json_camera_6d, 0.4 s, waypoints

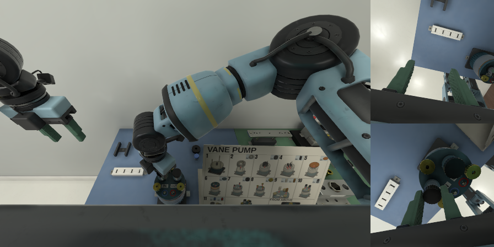R -83 164 450, 0 70 72, 76 47 -45, 30. L -331 37 374, 0 70 72, 100 -1 1, 60. Base. Head 0 46. Camera 622, 0 -70 -72
{"right": {"position": [-0.083, 0.164, 0.450], "rotation": [0.647, -0.545, 0.534, 0.763, 0.465, -0.449], "gripper": 0.030}, "left": {"position": [-0.331, 0.037, 0.374], "rotation": [-0.017, -0.718, 0.696, 1.000, -0.013, 0.011], "gripper": 0.060}, "base": [0.000, 0.000, 0.000], "head": [0.000, 0.800]}

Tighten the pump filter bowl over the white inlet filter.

{"right": {"position": [-0.083, 0.164, 0.451], "rotation": [0.870, -0.351, 0.347, 0.493, 0.626, -0.604], "gripper": 0.041}, "left": {"position": [-0.331, 0.037, 0.374], "rotation": [-0.017, -0.718, 0.696, 1.000, -0.013, 0.011], "gripper": 0.060}, "base": [0.000, 0.000, 0.000], "head": [0.000, 0.800]}
